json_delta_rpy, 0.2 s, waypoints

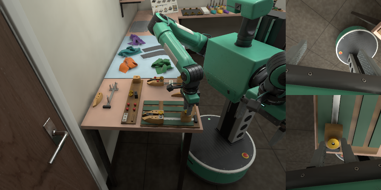R 441 114 901, 0 0 -100, -21 -98 0, 32. L 399 399 1058, 0 0 -100, 0 -100 0, 110. Base. Camera 828 599 1492, -25 -74 -63, -93 37 -7

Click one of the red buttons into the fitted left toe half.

{"right": {"position": {"x": 12.0, "y": -9.0, "z": 18.9}, "rotation": {"roll": 0.0, "pitch": 0.0, "yaw": 0.5}}, "left": {"position": {"x": -0.1, "y": 0.1, "z": -0.1}, "rotation": {"roll": 0.1, "pitch": -0.1, "yaw": 0.0}}, "base": {"forward": 0.5, "left": -0.2, "turn_left": 0.0}}
